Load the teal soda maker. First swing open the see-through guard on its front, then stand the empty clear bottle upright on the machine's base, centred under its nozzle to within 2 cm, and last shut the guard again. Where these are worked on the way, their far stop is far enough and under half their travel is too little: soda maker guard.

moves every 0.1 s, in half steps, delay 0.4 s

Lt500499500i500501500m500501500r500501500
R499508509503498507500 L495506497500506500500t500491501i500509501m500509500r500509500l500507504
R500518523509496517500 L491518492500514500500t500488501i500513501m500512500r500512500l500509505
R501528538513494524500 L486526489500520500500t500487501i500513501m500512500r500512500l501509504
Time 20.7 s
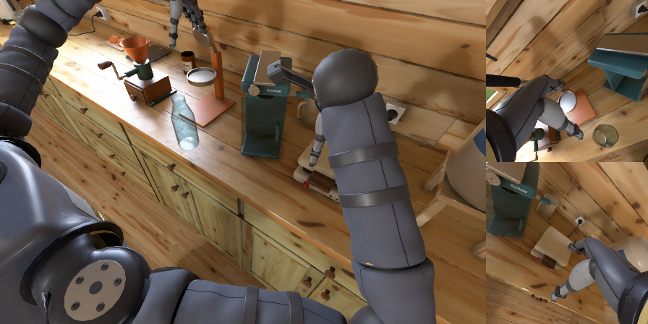C549 R547590336500600500560500580096t515488623i521606624m504606625r487607622l472604602e545587251 L466568422500600500440500420096t515512623i521394624m504394625r487393622l472396602e380558407

R501534545517492529500 L484528488500524500500t500494500i500505500m500505500r500505500l501504502
R503536546518492532500 L484528488500526500500t500496500i500503500m500505500r500505500l500502501
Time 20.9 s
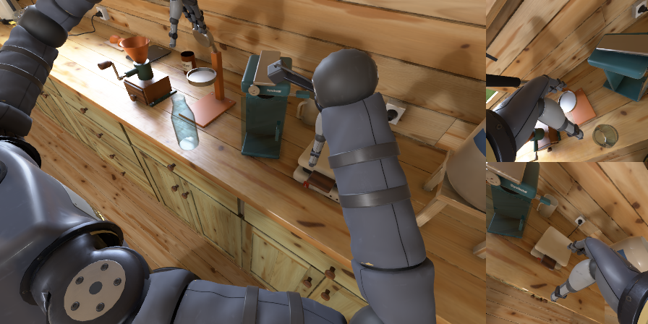C549 R547591337498600501559500581096t515488623i521606624m504606625r487607622l472604602e545587251 L465569422500600500439500421096t515509624i521398625m504397625r488396622l472397603e379558408

R503534546518492532500 L482526487500526500500t500494500i500502500m500502500l500503501
R504534547518492532500 L482528487500524500500t500482500i500509500m500505500
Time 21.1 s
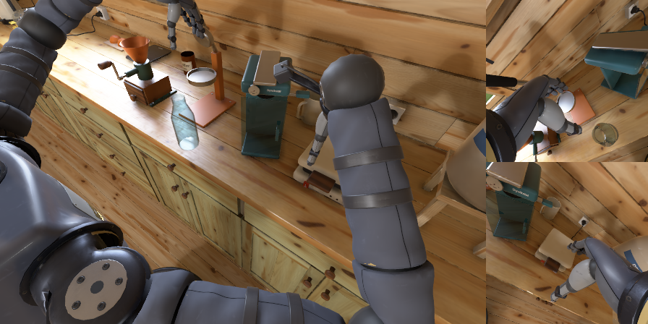C549 R547592339492600504558502581096t515488623i521606624m504606625r487607622l472604602e545588251 L464571421500600500435500424082t515502624i521406625m504404625r488403622l472403606e378559408

R503536549516492531500 L482528487498524499500t500495500i500502500m500501500
R503536549516492531500 L482528487498524499500t500505500i500498500
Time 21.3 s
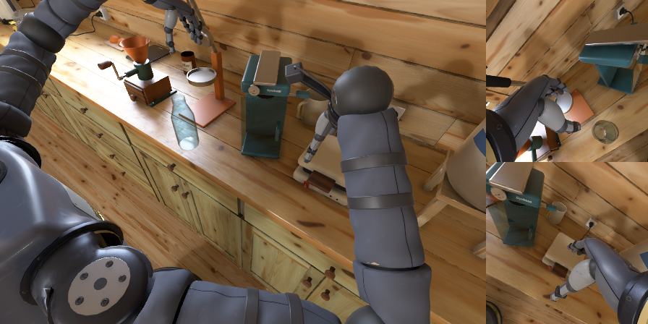C549 R546597346477597511554503584096t515488623i521606624m504606625r487607622l472604602e545592251 L462574419500600500427500432073t515497624i521409626m504408625r488407622l472405607e373564410

R502536548518492532500 L482530487499526502500
R500538547518492532500 L484530488500526500500
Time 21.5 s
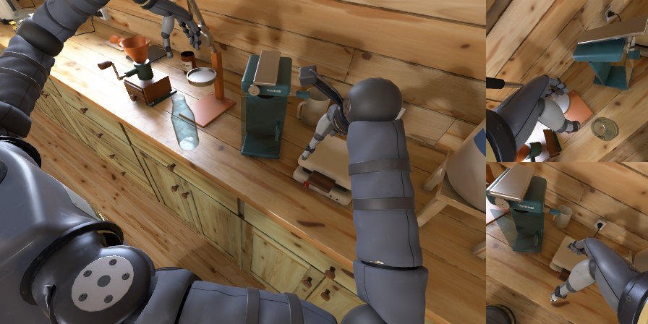C549 R546601351465592516551504586096t515488623i521606624m504606625r487607622l472604602e545595252 L460577418500600501421500439064t515491625i521413626m504410625r488410622l473408608e370566410

R500540547518492532500 L485530486500524500500
R497540545518492532500 L484530488500524500500
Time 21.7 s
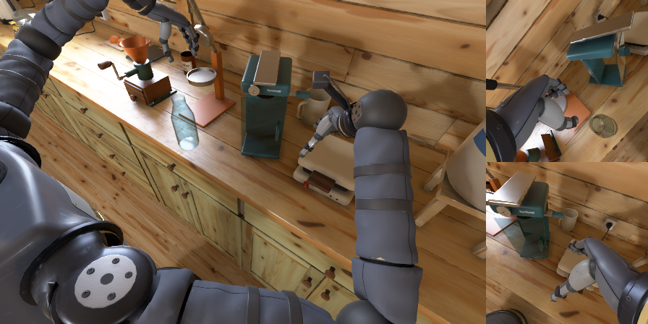C549 R546604357454587520548505588096t515488623i521606624m504606625r487607622l472604602e545599255 L459580416500600500415500447062t515490625i521413626m504411625r488410622l473409608e366569411

R495542544516492531500 L484532488500524500500
R490544543516492531500 L486534489500524500500
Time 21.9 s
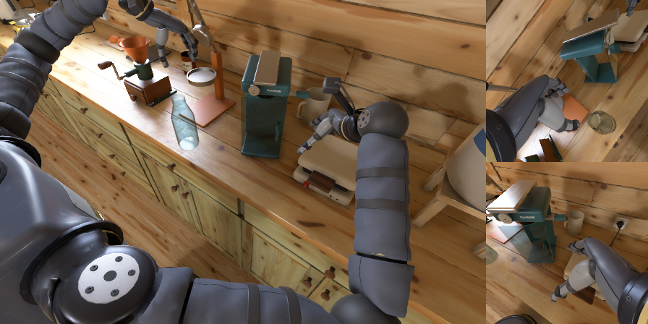C549 R546608362443579524544505590096t515488623i521606624m504606625r487607622l472604602e544603258 L457584415500600500411500455069t515495625i521411626m504410625r488410622l473409608e364572411

R486546543518492532500 L489534491500524500500e478518498
R486544536516492528500e483542532 L491532492499522502500
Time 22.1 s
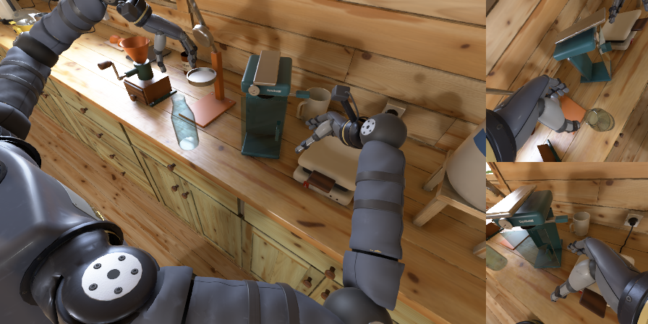C549 R545611366436572526542504591096t515488623i521606624m504606625r487607622l472604602e544605259 L456586414500600500408500461069t515495625i521411626m504410625r488410622l473409608e362574411

R485538528513494524500 L491528495497518501500
R489524519510498515500 L493520496498512499500
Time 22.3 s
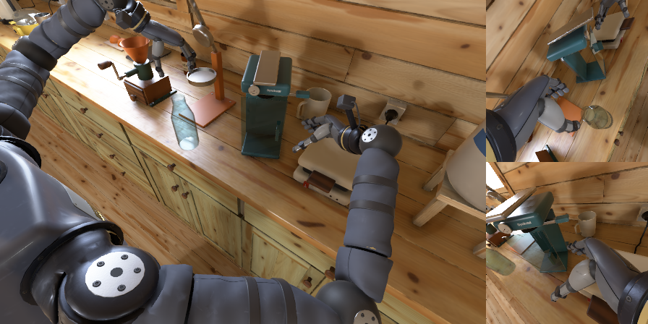C549 R544616372425560528537503593096t515488623i521606624m504606625r487607622l472604602e542612265 L454591412500600501404500472069t515495625i521411626m504410625r488410622l473409608e358578411

hold
R500500500500500500500
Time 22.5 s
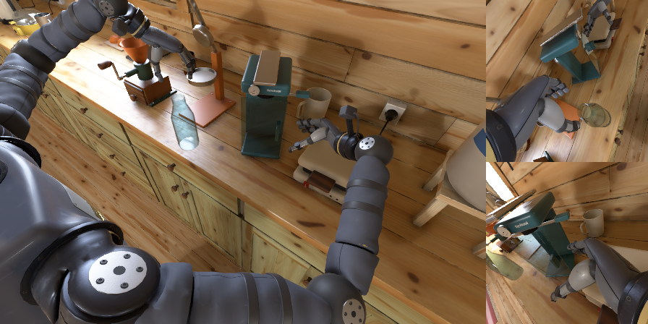C549 R542620375419551529535502594096t515488623i521606624m504606625r487607622l472604602e541615267 L453593412500600501402500478069t515495625i521411626m504410625r488410622l473409608e357579411

hold
R500500500
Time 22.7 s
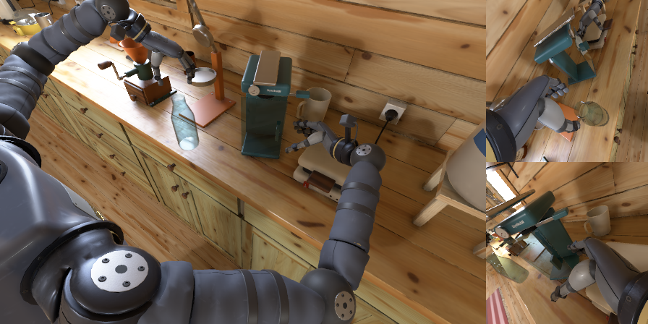C549 R540624378415542530533500594096t515488623i521606624m504606625r487607622l472604602e538621271 L452597411500600500401500485069t515495625i521411626m504410625r488410622l473409608e355581411

R486506503 L501514498
R467516508 L500538500
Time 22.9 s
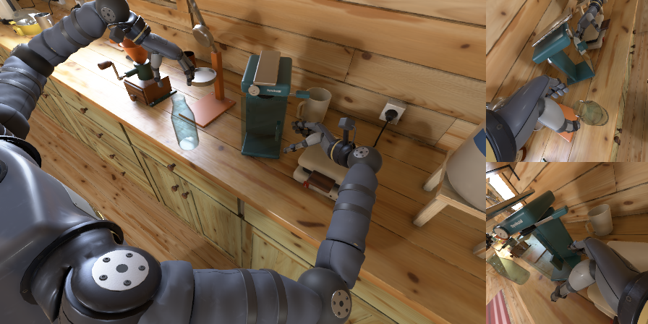C549 R540624379414542530533500594096t515488623i521606624m504606625r487607622l472604602e538621271 L452597411500600500401500486069t515495625i521411626m504410625r488410622l473409608e355581411

R459518510 L500554500
R459510510 L500560500
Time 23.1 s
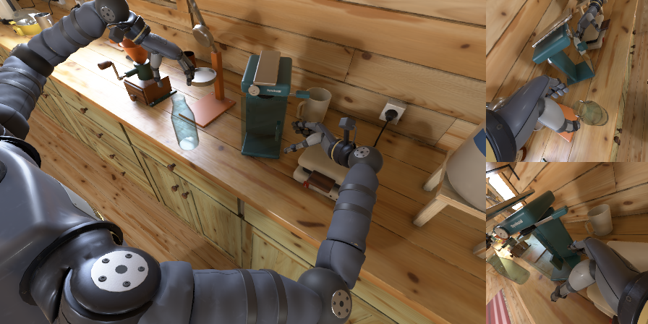C549 R540624378414542530533500594096t515488623i521606624m504606625r487607622l472604602e538621271 L452597411500600500401500486069t515495625i521411626m504410625r488410622l473409608e355581411

R464502509 L500554500502500501500
R470502508 L500544500
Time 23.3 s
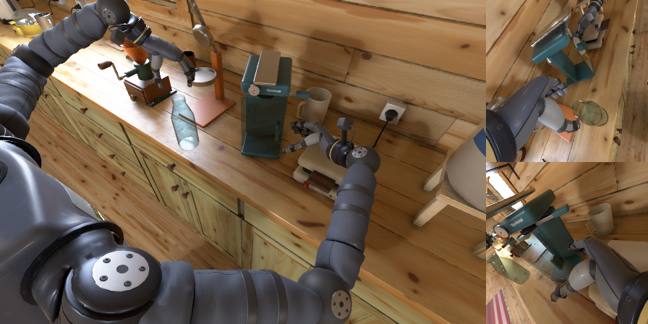C549 R537625379415542530533500594096t515488623i521606624m504606625r487607622l472604602e538622271 L452600411500600500401500486069t515495625i521411626m504410625r488410622l473409608e354583411

R476500481 L501526498
R482500445
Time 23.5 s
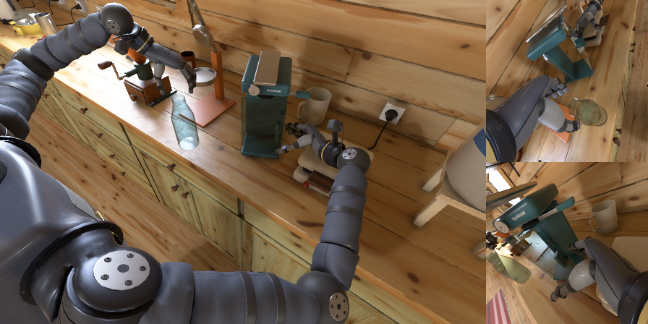C549 R533627380414542530533500594096t515488623i521606624m504606625r487607622l472604602e537623270 L452607411500600500401500486069t515495625i521411626m504410625r488410622l473409608e353585411

R485498440 L498500499
R493498465
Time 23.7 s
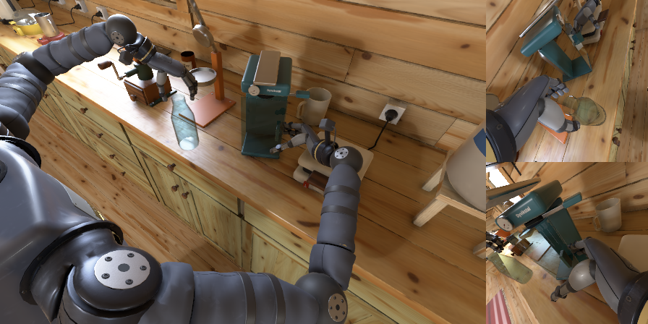C549 R529627381415543530533500594096t515488623i521606624m504606625r487607622l472604602e537624270 L452612411500600501401500486069t515495625i521411626m504410625r488410622l473409608e352587411

hold
hold
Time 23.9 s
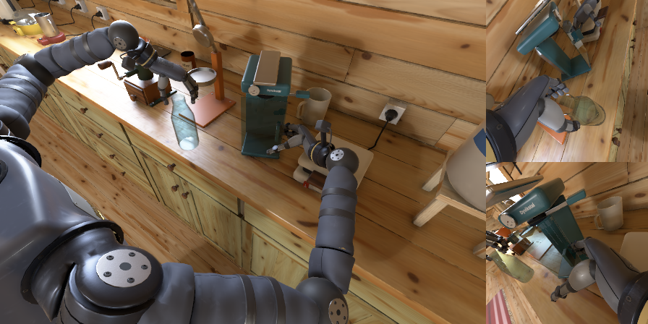C549 R527627376415543530533500594096t515488623i521607624m504606625r487607622l472604602e537624264 L452613411500600500401500486069t515495625i521411626m504410625r488410622l473409608e352588411

hold
hold
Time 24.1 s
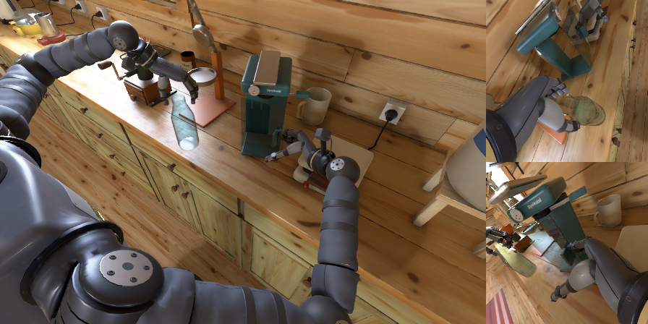C549 R527627371415543530533500594096t515488623i521606624m504606625r487607622l472604602e537624259 L452613410500600501401500486069t515495625i521411626m504410625r488410622l473409608e352588411

L500498496
R501498498 L499498497
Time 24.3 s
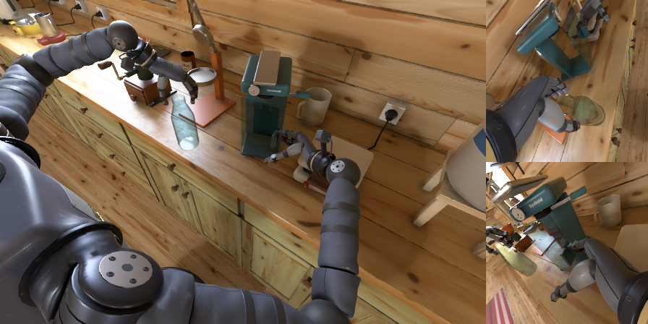C549 R527627372415543530533500594096t515488623i521606624m504606625r487607622l472604602e537624259 L452613411500600501401500486069t515495625i521411626m504410625r488410622l473409608e352588410

L500498500
R500498500
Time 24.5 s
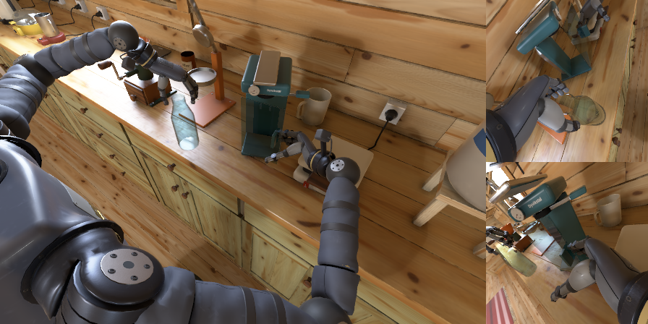C549 R527627372415542530533500594096t515488623i521606624m504606625r487607622l472604602e537624260 L452613411500600500401500486069t515495625i521411626m504410625r488410622l473409608e352588411

hold
hold
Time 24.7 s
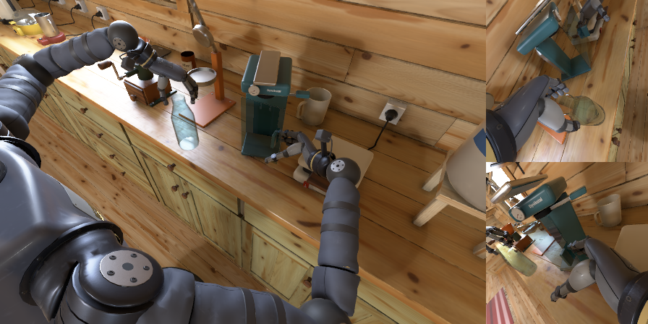C549 R527627372414542530533500594096t515488623i521606624m504606625r487607622l472604602e537624260 L452613411500600501401500486069t515495625i521411626m504410625r488410622l473409608e352588411

R486500473e501490463 Lt500496500i500504500m500505500r500505500l500508501
R469502446500502500500
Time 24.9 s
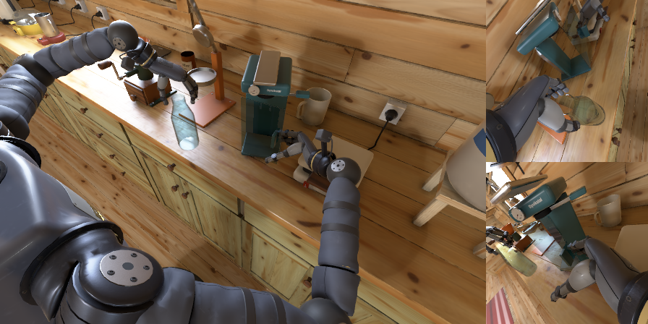C549 R527627372414542530533500594096t515488623i521606624m504606625r487607622l472604602e537624260 L452613411500600501401500486069t515495625i521411626m504410625r488410622l473409608e352588411

R456502434500504500500 Lt500496500i500504500m500505500r500505500l500507501
R445498436502504501500 Lt500496500i500504500m500505500r500505500l500505500
R434498446499504502500 Li500504500m500505500r500505500l500505500
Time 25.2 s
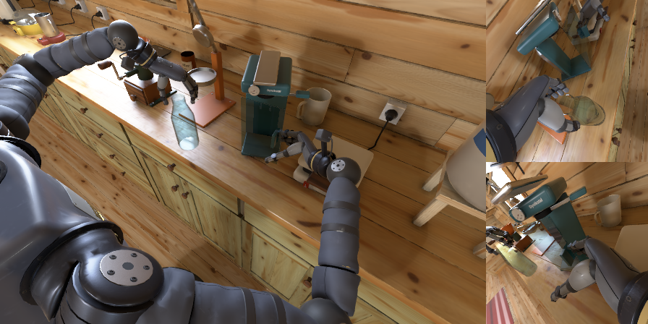C549 R527627372415542530533500594096t515488623i521606624m504606625r487607622l472604602e537624260 L452613411500600501401500486069t515495625i521411626m504410625r488410622l473409608e352588411

R430500458499504502500 Lt500496500i500504500m500505500r500505500l500504500
R425502469500504500500 Lt500496500i500505500m500505500r500505500l500504500
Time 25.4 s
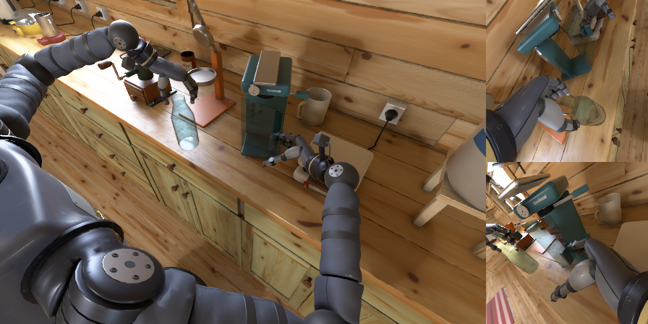C549 R524627366415543530534500594096t515488623i521606624m504606625r487607622l472604602e537622252 L452613411500600500401500486063t515493625i521414626m504414625r488414622l473415609e352588411

R421502480500504500500 L500500500t500496500i500505500m500505500r500505500l500504500
R422500490 Lt500496500i500505500m500505500r500505500l500504500
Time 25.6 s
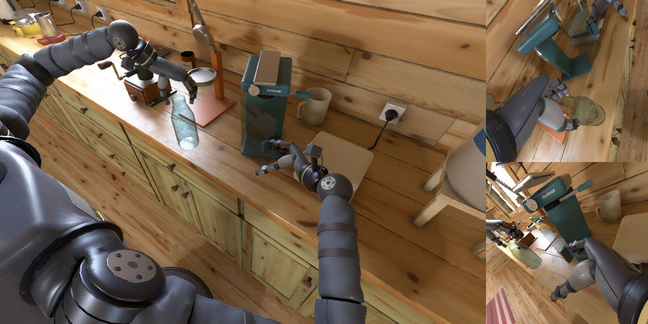C549 R516627358415542533536500593096t515488623i521606624m504606625r487607622l472604602e536618240 L452613411500600501401500486058t515490625i521417626m504418625r488417622l473419609e352588411

R427500501500502500500 Lt500496500i500506500m500505500r500505500l500505500
R439498508500502500500 Lt500495500i500506500m500505500r500505500l500505500
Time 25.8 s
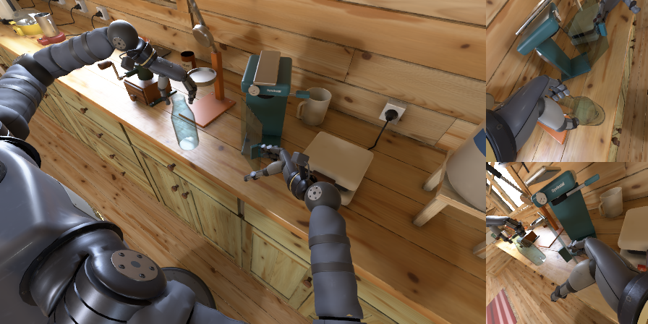C549 R509627354416542534538500593096t515488623i521606624m504606625r487607622l472604602e535615234 L452613411500600500401500486053t515488625i521419626m504421625r488420622l473422609e352588411

R461498507500502500500 Lt500495500i500506500m500505500r500505500l500505500
R513500487 Lt500499500i500501500m500505500r500505500l500505500
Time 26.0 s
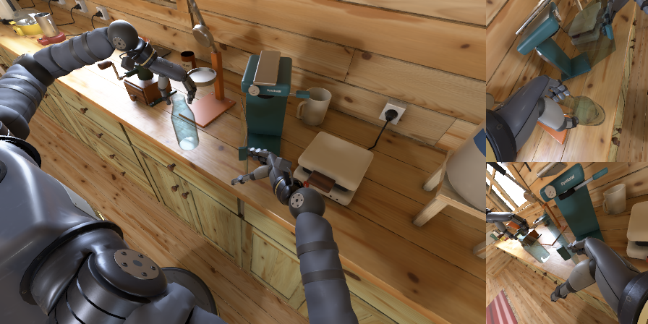C549 R500627352416542535539500592096t515488623i521606624m504606625r487607622l472604602e535614233 L452613411500600500401500486047t515486625i521423626m504424625r488423622l473425609e352588411

R562504463 Lm500505500r500505500l500505500
R590506447 Lt500495499i500504499m500501499r500505500l500502500
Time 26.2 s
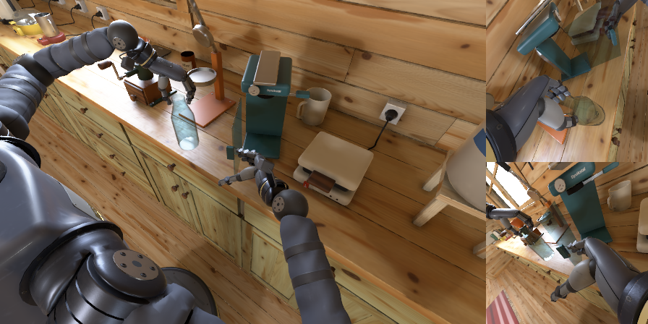C549 R492627352417542536540500592096t515488623i521606624m504606625r487607622l472604602e536614234 L452613411500600501401500486041t515483625i521426626m504427625r488427622l472428609e352588411

R594504445 Lt500487498i500508499m500501499
R588500450 Lt501485497i500508498
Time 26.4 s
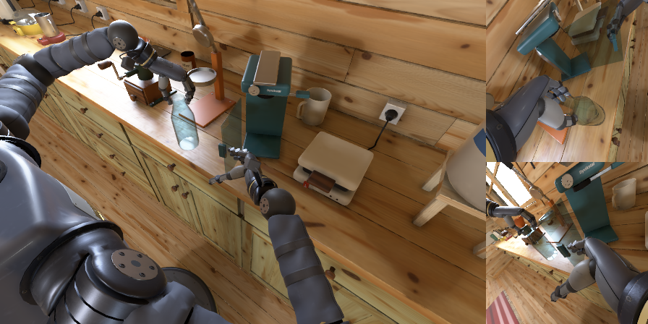C549 R489627353417542536540500592096t515488623i521606624m504606625r487607622l472604602e536613233 L452613411500600500401500486038t515482625i521428626m504430625r488430622l472431609e352588411

R574500458e493454473 L500498500i500508498m500503499
R543500475 L499480497t501486498i499510498m500505499r500501500l500501500
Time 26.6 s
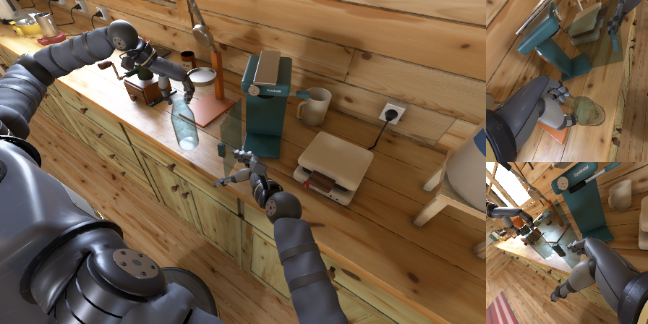C549 R498627348417542537540500591096t515488623i521606624m504606625r487607622l472604602e534608226 L452613411500600501401500486038t515483625i521428626m504431626r488433622l472434609e352588411

L503464488
L512468453
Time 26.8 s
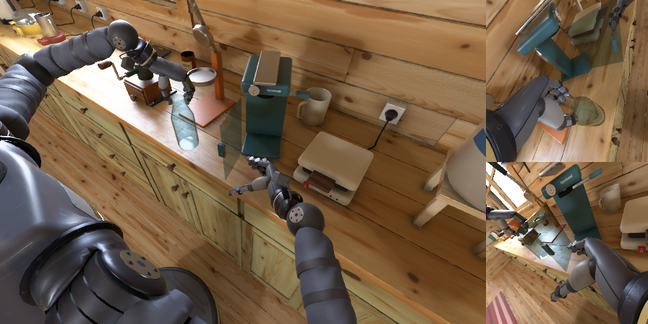C549 R508628342417542537541500591096t515488623i521606624m504606625r487607622l472604602e533603222 L452613411500600501401500486036t515481624i521429626m504430625r488435622l472434609e352588411

L521482419500502500500t502485497i500511498e529482506
R500500500 L526490403t502483496e538482507
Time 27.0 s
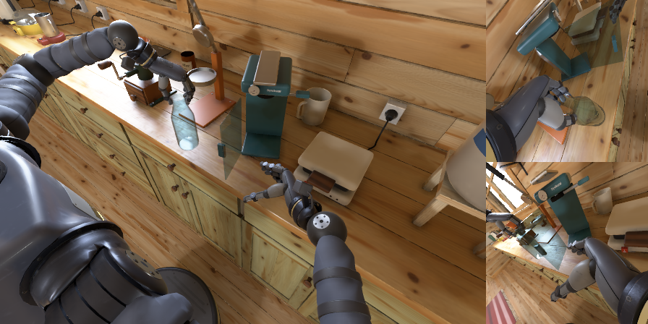C549 R516628338417542537541500591096t515488623i521606624m504606625r487607622l472604602e532599220 L452613411500600500401500485036t515480624i521428626m504430625r488436622l472434609e352587411

L527494402500502500500t502481496i500512497m500505498e545480506
L524496402t502482496
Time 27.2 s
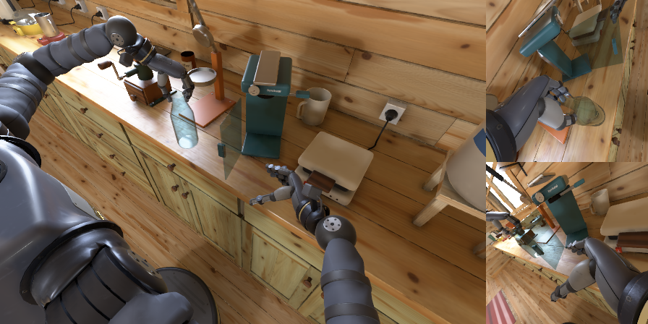C549 R516628338417542537540500592096t515488623i521606624m504606625r487607622l472604602e532599220 L453608409500600501401500485035t515481624i521429626m504431625r488436622l472434609e354586411

L524494402
L527494402497502501500
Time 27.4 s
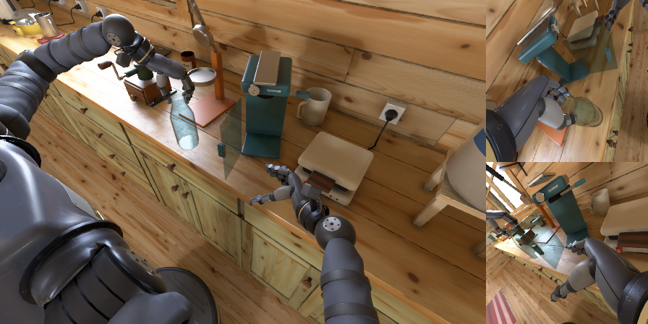C549 R516628338417542536540500592096t515488623i521606624m504606625r487607622l472604602e533599220 L455607399500600501401500486035t515480624i521429626m504431626r488436622l472434609e358584412

L526494403
L526496403500504500500
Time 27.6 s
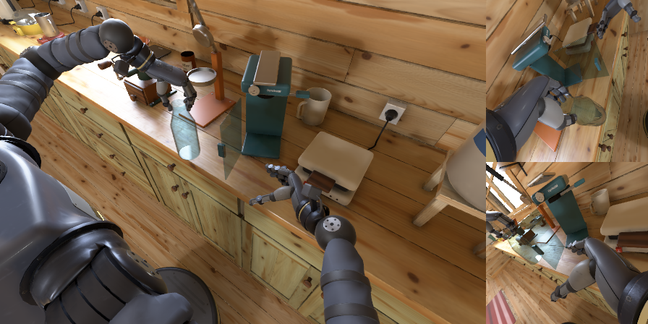C549 R516628338417542536540500592096t515488623i521606624m504606625r487607622l472604602e533599220 L458606388500600501401500487035t515480624i522428626m504431625r488436622l472435609e363582412

L526496403
L532496405498502499500
